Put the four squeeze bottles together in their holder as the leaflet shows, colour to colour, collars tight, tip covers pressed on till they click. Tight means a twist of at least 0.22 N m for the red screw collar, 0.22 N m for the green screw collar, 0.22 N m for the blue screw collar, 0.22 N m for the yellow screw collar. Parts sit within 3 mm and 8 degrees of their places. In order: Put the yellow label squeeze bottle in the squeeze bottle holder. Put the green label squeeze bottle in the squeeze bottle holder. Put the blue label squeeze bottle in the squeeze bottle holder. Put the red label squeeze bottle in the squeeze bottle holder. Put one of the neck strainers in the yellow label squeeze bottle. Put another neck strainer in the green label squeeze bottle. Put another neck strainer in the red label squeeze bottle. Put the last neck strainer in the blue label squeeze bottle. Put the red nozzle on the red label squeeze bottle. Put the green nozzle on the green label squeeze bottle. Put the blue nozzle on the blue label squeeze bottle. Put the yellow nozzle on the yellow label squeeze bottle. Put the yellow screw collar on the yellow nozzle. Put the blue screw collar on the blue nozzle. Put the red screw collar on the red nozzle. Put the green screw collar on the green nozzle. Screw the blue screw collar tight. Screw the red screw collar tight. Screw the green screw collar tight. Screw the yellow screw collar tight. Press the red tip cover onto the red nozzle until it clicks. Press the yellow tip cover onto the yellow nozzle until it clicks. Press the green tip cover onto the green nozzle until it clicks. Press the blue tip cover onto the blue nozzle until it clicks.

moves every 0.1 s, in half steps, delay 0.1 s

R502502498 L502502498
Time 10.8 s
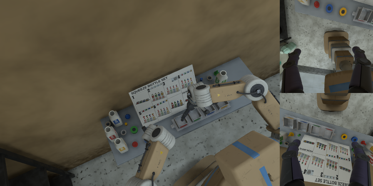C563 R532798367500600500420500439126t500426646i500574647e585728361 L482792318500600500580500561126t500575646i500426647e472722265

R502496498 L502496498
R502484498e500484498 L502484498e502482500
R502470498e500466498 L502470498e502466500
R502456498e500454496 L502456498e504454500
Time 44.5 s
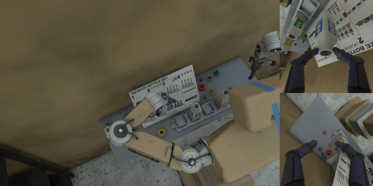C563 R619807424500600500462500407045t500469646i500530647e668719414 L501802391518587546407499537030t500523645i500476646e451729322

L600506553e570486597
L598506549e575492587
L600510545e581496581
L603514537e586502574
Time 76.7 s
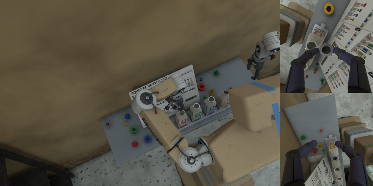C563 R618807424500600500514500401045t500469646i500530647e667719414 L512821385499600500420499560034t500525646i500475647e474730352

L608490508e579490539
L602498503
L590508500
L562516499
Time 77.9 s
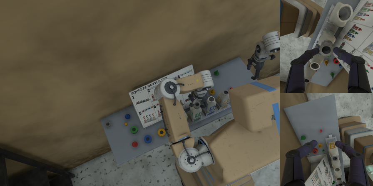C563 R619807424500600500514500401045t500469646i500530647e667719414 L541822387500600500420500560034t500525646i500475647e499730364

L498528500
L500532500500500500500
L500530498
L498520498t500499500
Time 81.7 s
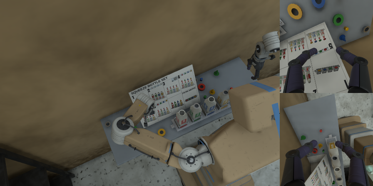C563 R618807424500600500514500401045t500469646i500530647e667719414 L459833379482596522402484489047t500532646i500469647e450738325

L392536490518470500500e475544438
L390538494520470500500e481540444
L392538496520470502500
L394540499518472500500
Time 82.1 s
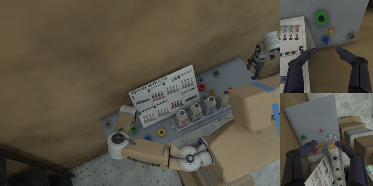C563 R618807424500600500514500401045t500469646i500530647e667719414 L437840377477593529407488466047t500532646i500469647e445746312

L391542502518474500500
L391542506518476498500
L397542509518478498500
L409542510516480499500
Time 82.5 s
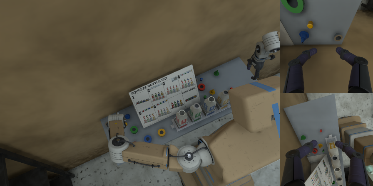C563 R618807424500600500514500401045t500469646i500530647e667719414 L411850378472589536416496446047t500532646i500469647e445755310

L421544509512484499500
L447540509510490501500
L473532508508494501500
L492520505
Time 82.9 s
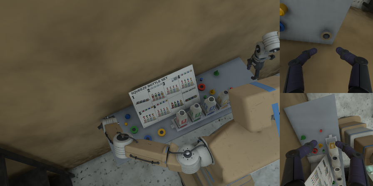C563 R618807424500600500514500401045t500469646i500530647e667719414 L398858379469587539421500439047t500532646i500469647e448764317

L500508502
hold
hold
hold
hold
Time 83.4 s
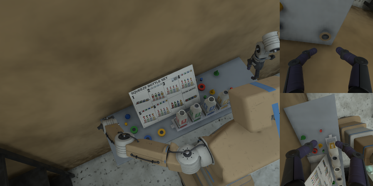C563 R618807424500600500514500401045t500469646i500530647e667719414 L397859380469587540421500439047t500532646i500469647e449765317

L504502502
hold
hold
hold
L502510498
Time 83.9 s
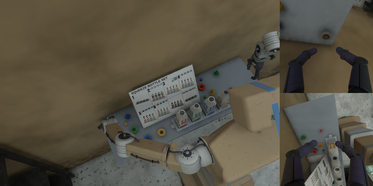C563 R618807424500600500514500401045t500469646i500530647e667719414 L398859380469587540421500439047t500532646i500469647e449765318

L504522496
L504532496
L502538498
L502540500
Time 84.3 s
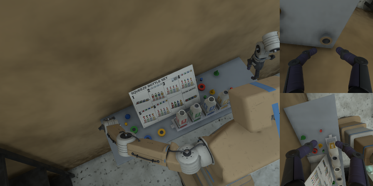C563 R618807424500600500514500401045t500469646i500530647e667719414 L398864380469587540421500439047t500532646i500469647e450768319

L500534498
L500524498
L502516498
hold
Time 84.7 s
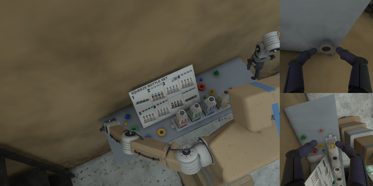C563 R618807424500600500514500401045t500469646i500530647e667719414 L398870380470587540421500439047t500532646i500469647e454775322

L500502498
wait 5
L500500498
hold
hold
hold
Lt500495500i500505500
hold
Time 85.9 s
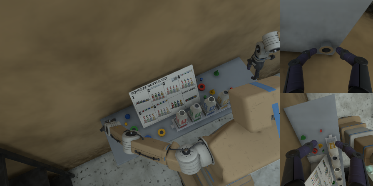C563 R618807424500600500514500401045t500469646i500530647e667719414 L398870380469587540421500439047t500532646i500469647e454776323

Lt500495500i500505500
Lt500495500i500506500
Lt500495500i500505500
Lt500495500i500506500
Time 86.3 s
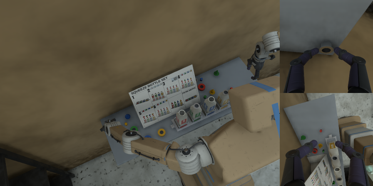C563 R618807424500600500514500401045t500469646i500530647e667719414 L398870380469587540421500439036t500526646i500474647e454776323

Lt500499500i500503499
hold
Lt500499499
hold
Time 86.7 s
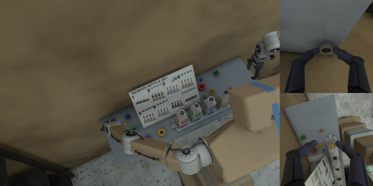C563 R618807424500600500514500401045t500469646i500530647e667719414 L398870380469587540421500439033t500525646i500476647e454776323

hold
hold
L504484498500502500500
L514466497500506500500
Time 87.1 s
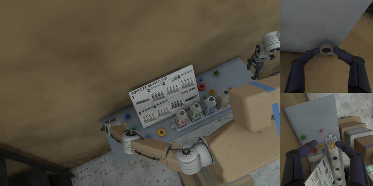C563 R618807424500600500514500401045t500469646i500530647e667719414 L398869380469587540421500439033t500525646i500476647e453775322

L539452493500512500500e460432454
L565450492500520500500e461430446
L585450487500528498500
L596452486500532498500
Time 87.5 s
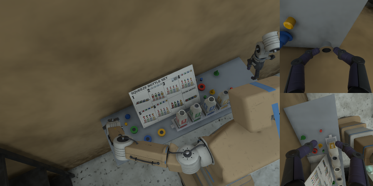C563 R618807424500600500514500401045t500469646i500530647e667719414 L410859378474586543414500449033t500525646i500476647e446761311

L602450487500536498500
L599454489500538498500
L595458490500540498500
L593460490500540498500
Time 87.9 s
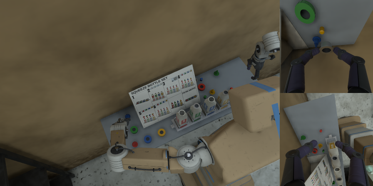C563 R618807424500600500514500401045t500469646i500530647e667719414 L428850376485586548405500470033t500525646i500476647e444755301

L589460492500540498500
L589462496500540500500
L587464498498540500500
L589466498498540498500
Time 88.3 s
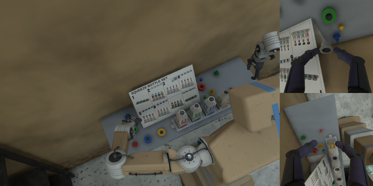C563 R618807424500600500514500401045t500469646i500530647e667719414 L447842375498586551400499498033t500525646i500476647e443752294

L588466500500540498500
L588466500500540498500
L588468502500538498500
L590468502500538500500
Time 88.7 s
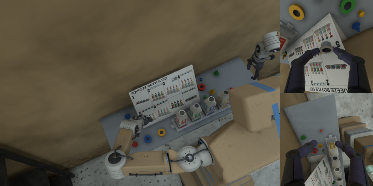C563 R618807424500600500514500401045t500469646i500530647e667719414 L465834375513586549403500526033t500525646i500476647e443750293

L590466502500540500500
L594466502498540500500
L600464505498540498500
L604466503500538498500e509474561
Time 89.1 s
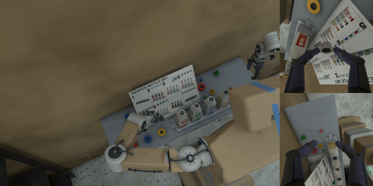C563 R618807424500600500514500401045t500469646i500530647e667719414 L487826376527587542416500554033t500525646i500476647e443747302

L606468503500536498500
L606474503500534500500
L598482503500530500500
L584490501500524498500
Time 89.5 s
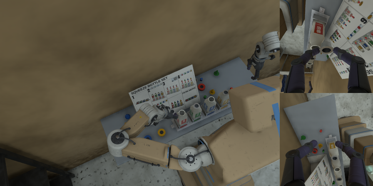C563 R618807424500600500514500401045t500469646i500530647e667718414 L509820377536587534432499573033t500525646i500476647e447742317

L562504499500516498500
L536514499500510500500
L516512499
L506506499
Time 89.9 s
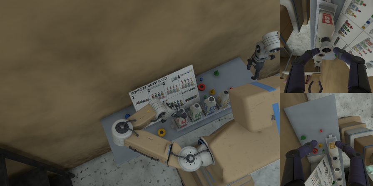C563 R618807424500600500514500401045t500469646i500530647e667718414 L518822377539587531438500579033t500525646i500476647e449742324

hold
hold
L502512500502500498500
L504522500
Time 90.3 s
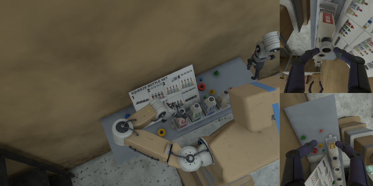C563 R618807424500600500514500401045t500469646i500530647e667719414 L518822377539587531438500579033t500525646i500476647e450743325

L502530500502500500500
L502534498
L502528498
L500520498i500501500
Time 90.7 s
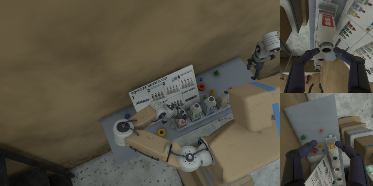C563 R618807424500600500514500401045t500469646i500530647e667719414 L519828378540586532438499579033t500525646i500476647e450747326

Lt500499500
L500504498t500501500i500499500
Lt500504500i500497500
Lt500505500i500495500
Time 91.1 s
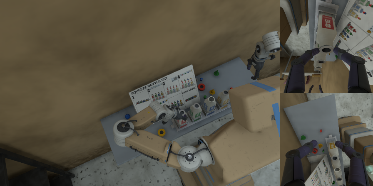C563 R618807424500600500514500401045t500469646i500530647e667719414 L519830378540586532438499579035t500526646i500475647e450749326

hold
hold
hold
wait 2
R481514506502504502500t500499500i500501500 L500486498e500482502
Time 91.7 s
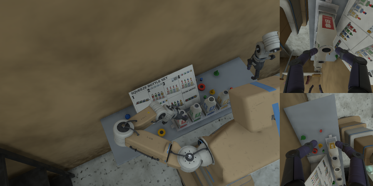C563 R618807424500600500514500401045t500469646i500530647e667719414 L519830378540586532438499579043t500531646i500470647e450749326

R461530515503508506500 L500470498
R438546525505516510500 L492460497498500504500
R425554529509522513500i500501500 L483458492493500507500
R413562532511526515500 L461458487489500515500
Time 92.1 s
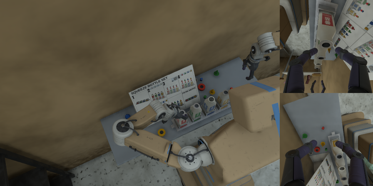C563 R611812427497600502508502400046t500468646i500531647e662722417 L518824377539587532438499579044t500531646i500470647e450744325

R411562532510530519500 L440466479484500521500
R411564534510532521500 L428468474480500524500
R413564534510532523500 L422468473475500528500
R417562535510532525500 L420468473475500530500e520440506
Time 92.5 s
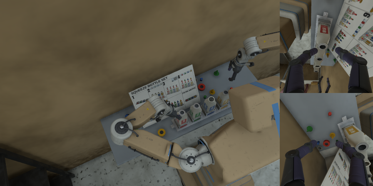C563 R592825434487599510487508401047t500468646i500531647e649732422 L507816373527593523438499579044t500531646i500470647e450734323

R415562535510532527500 L418468473475500530500e520446506
R415562533508532527500 L422470473478500526500e516458503
R413564532506532527500 L430474476480500522500e514462501
R415564535506530525500 L447482481486500517500e516460499
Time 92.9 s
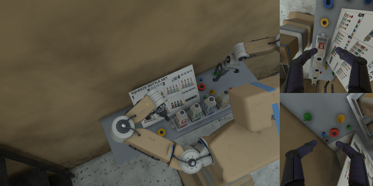C563 R574838442474595519464509407047t500468646i500531647e639745423 L489810368509599507438500578044t500531646i500470647e452725322

R415566535504528524500 L461488485491500511500
R419562533504524522500 L481494492
R433556528504518518500 L494500495
R454548518503512514500
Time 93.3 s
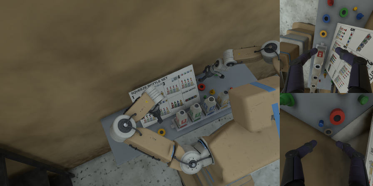C563 R556851449464590526446503416047t500468646i500531647e627759421 L481807365501600500438500578044t500531646i500470647e454720321

R477538510503508510500
R492524503
R498508500502502502500
hold
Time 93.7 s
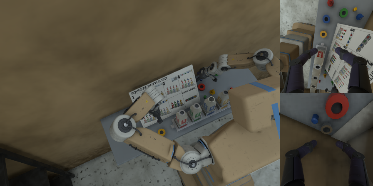C563 R550858452460587530440500420047t500468646i500531647e622767417 L481807365501600500438500578044t500531646i500470647e454719321

hold
R502512500
R502524500
R502536500
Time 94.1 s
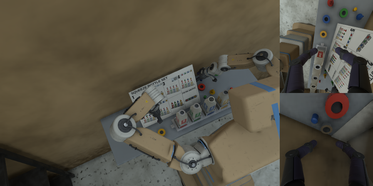C563 R550859452460587530440500420047t500468646i500531647e622768417 L481807365501600500438500578044t500531646i500470647e454719322

R502540500
R502542498
R502536498
R502526498
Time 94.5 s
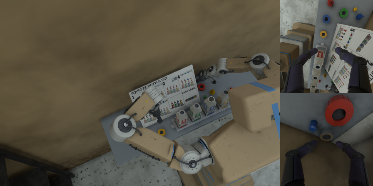C563 R550867453460587530440500420047t500468646i500531647e619774414 L481807365501600500438500578044t500531646i500470647e454720322

R502516498
R502508498
hold
hold
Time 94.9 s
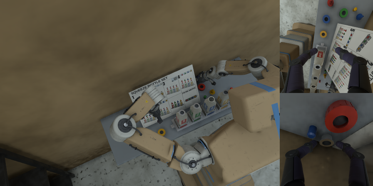C563 R550871452460587530440500420047t500468646i500531647e618777412 L481807365501600500438500578044t500531646i500470647e454720322

hold
Rt500505500i500495500
hold
Rt500505500i500495500
Rt500505500i500494500
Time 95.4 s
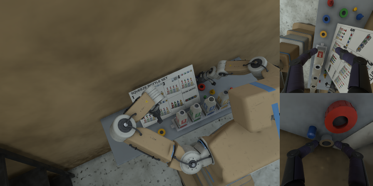C563 R550871452460587530440500420038t500473646i500527647e618777412 L481807365501600500438500578044t500531646i500470647e454720322

Rt500505500i500495500
Rt500502500i500498500
Ri500497499
Rt500501499
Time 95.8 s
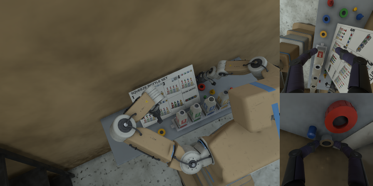C563 R550871452460587530440500420034t500475647i500526647e618777412 L481807365501600500438500578044t500531646i500470647e454720322

hold
hold
hold
R504482496500498500500e505478512
R509460493500496500500
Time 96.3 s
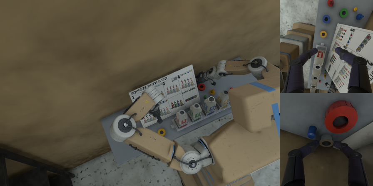C563 R550871452460587530440500420034t500474646i500525647e618777412 L481807365501600500438500578044t500531646i500470647e454720322

R524442480500492500500
R535434463500488500500
R537424447500482500500 L502500498
R532422435498480500500
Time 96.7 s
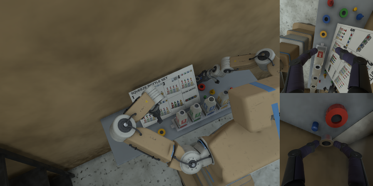C563 R554860448458586529444501417034t500474646i500525647e627767419 L481807365501600500438500578044t500531646i500470647e454720322

R522422428498478500500e547432518
R515422423498476500500
R513426421498474500500
R513426419498474500500
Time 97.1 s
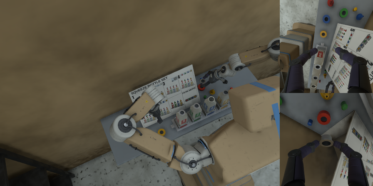C563 R559843434454586522457501410034t500474646i500525647e638754423 L481807365501600500438500578044t500531646i500470647e454720321

R513426417498474500500
R513430417500476498500
R514438413500478498500e500448496
R514446411498480498500e491446493
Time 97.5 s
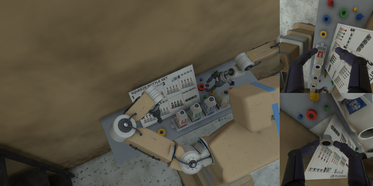C563 R561828417451586514474500404034t500474646i500525647e642743423 L481807365501600500438500578044t500531646i500470647e454720321

R511466417498482500500
R511484427498486500500
R509504449500490500500
R505518470
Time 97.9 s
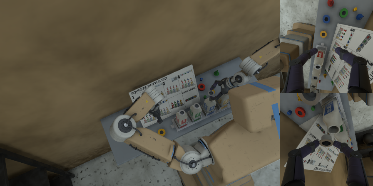C563 R564820401450586508485500401034t500474646i500525647e640736422 L481807365501600500438500578044t500531646i500470647e454720322

R503516484498496498500
hold
hold
hold
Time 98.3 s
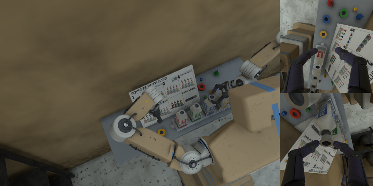C563 R564822397451587506489500401034t500474646i500525647e638738422 L481807365501600500438500578044t500531646i500470647e454720322

R502512502500500502500
R502522502
R502530500500502502500
R502532498
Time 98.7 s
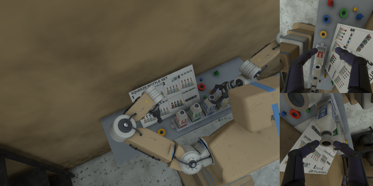C563 R564824397450586505489500401034t500474646i500525647e639740423 L481807365501600500438500578044t500531646i500470647e454720321

R502528498
R502520498i500498500
R500512500t500501500i500499500
Rt500499500i500501500
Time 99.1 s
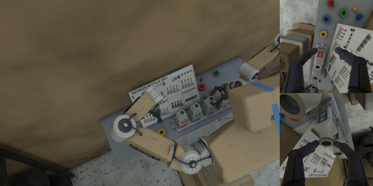C563 R564829397450586506488500401034t500475646i500525647e639745423 L481807365501600500438500578044t500531646i500470647e454720321

R502502498t500496500i500503500
Rt500495500i500505500
hold
hold
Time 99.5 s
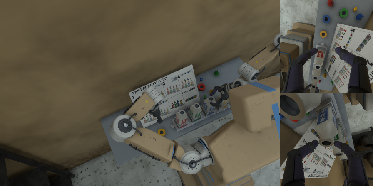C563 R564830397450586506488500401040t500471646i500528647e639746423 L481807365501600500438500578044t500531646i500470647e454720321

hold
hold
hold
R500486498 L487520491t500495500i500506500
R502468498 L470540481
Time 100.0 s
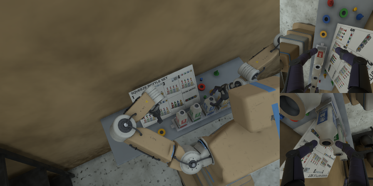C563 R564830397450586506488499401045t500469646i500531647e639746423 L480807365501600500438500579043t500530646i500470647e454720321

R512460503500500498500 L452562474t500495500
R525460510501500492500 L443574467i500504499
R550464525499500486500e537442493 L437584462t500493498i500510497
R573468537498500480500e553442489 L433586462502500502500t500499500i500501500
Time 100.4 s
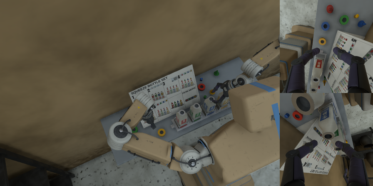C563 R568821399452588506488500401045t500469646i500531647e641738423 L470820359501600500438501578031t500525646i500477646e449728316

R588472544496500476500e566448486 L433586464e477562460
R596474547497500470500 L435586462t500502501e482568458
R598474549495500467500 L433588462e486568459
R598474549495500465500 L435586464e491560465
